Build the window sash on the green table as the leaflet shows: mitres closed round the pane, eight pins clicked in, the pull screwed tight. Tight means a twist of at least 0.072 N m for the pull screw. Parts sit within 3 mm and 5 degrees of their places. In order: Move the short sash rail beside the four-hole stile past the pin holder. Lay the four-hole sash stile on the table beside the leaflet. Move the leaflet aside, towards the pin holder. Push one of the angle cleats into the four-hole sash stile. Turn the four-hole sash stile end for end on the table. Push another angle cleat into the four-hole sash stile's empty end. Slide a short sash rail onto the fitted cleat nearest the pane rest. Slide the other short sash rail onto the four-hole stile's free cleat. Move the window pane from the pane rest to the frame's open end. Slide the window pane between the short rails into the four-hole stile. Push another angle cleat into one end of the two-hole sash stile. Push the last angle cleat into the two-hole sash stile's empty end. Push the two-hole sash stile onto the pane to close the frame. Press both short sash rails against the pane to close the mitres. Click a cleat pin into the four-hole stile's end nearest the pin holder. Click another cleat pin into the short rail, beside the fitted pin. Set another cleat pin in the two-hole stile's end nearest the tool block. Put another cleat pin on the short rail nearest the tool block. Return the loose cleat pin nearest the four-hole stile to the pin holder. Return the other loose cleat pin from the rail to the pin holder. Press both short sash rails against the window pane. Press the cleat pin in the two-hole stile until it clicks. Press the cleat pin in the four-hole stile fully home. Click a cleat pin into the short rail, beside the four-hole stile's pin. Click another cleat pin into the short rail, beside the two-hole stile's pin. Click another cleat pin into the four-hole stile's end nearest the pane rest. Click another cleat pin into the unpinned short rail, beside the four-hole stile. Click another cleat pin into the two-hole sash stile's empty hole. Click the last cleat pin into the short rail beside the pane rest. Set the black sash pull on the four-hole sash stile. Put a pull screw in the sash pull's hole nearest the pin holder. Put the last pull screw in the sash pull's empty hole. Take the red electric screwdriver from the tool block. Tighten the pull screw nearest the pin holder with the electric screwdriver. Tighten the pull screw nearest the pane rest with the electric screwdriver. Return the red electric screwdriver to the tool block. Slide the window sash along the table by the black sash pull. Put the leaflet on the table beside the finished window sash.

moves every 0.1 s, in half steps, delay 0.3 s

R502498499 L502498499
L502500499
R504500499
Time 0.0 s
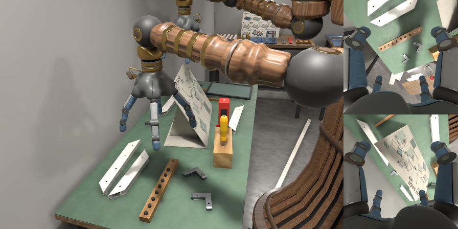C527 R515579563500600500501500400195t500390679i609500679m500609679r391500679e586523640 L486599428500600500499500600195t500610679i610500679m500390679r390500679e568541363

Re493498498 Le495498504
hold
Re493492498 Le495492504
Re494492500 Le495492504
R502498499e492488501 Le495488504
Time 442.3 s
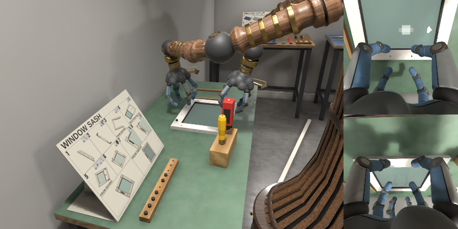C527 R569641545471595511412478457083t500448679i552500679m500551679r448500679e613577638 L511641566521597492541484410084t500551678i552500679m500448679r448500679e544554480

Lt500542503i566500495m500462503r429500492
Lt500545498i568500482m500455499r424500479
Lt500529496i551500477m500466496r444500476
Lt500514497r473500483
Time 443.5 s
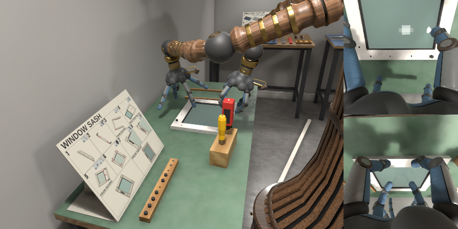C527 R569641545472595511413479455080t500450679i550500679m500550679r450500679e613577638 L511641566521597492541484410194t500606679i646500657m500392680r357500661e544554480

R465510414498446472500t500506500i495500500m500495500r505500500e424472439 L486428411497466508500t500496500m500511500
R469508420494450474500t500506500i495500500m500495500r505500500e436474440 L486424407496464506500t500495500m500511500
R476504439495460480500t500506500i495500500m500495500r505500500 L488426403496460506500t500494500m500511500
R485502459495472486500t500506500i495500500m500495500r505500500 L488434399496460506500t500493500m500511500e500484402
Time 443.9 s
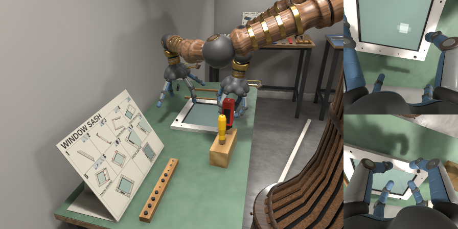C527 R563643530487599506429494429066t500458679i544500679m500544679r456500679e599573628 L508630552516599494559486421167t500593679i646500657m500407679r357500660e540553463

R493502480496486494500t500506500i495500500m500495500r505500500 L485446393496460506500t500492500m500512500e506486401
Rt500506500i494500500m500495500r505500500 L483456389496458506500t500492500m500512500e514494405
Rt500506500i494500500m500495500r505500500 L483470385496458506500t500492500m500512500e522502406
Rt500506500i494500500m500495500r506500500 L483482383498460506500t500492500m500512500e530506406
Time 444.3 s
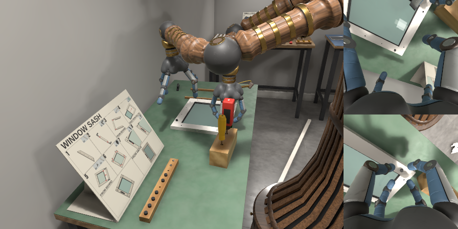C527 R559645517500600501451501413052t500466679i538500679m500538679r462500679e588569617 L505615530511599497581489442145t500586679i646500657m500421679r357500660e539550440

Rt500506500i494500500m500495500r506500500 L480492381498462506500t500492500m500512500e536510410
Rt500506500i494500500m500494500r506500500 L480498381498462506500t500492500m500512500e541512415
Rt500506500i494500500m500494500r506500500 L483510383500466506500t500490500m500512500e547516419
Rt500506500i494500500m500494500r506500500 L483522385500470506500t500488500m500513500e550520427
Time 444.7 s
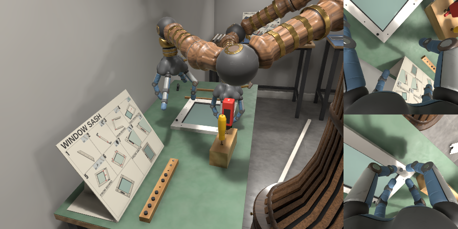C527 R558645518500600500451500413039t500474679i532500679m500532679r468500679e588569617 L500609504505600499596495471120t500575679i646500657m500435679r357500660e544550416

Rt500506500i494500500m500494500r506500500 L485534389500474504500t500488500m500513496e550522437
Rt500506499i494500499m500494499r506500499 L485546395500480502500t500488500m500513491e549524447
Rt500506499i494500499m500494499r506500499 L486562403498488502500t500488500m500511489e545524457
Rt500506500i494500500m500494500r506500500 L486572409t500488498m500512488e542526467
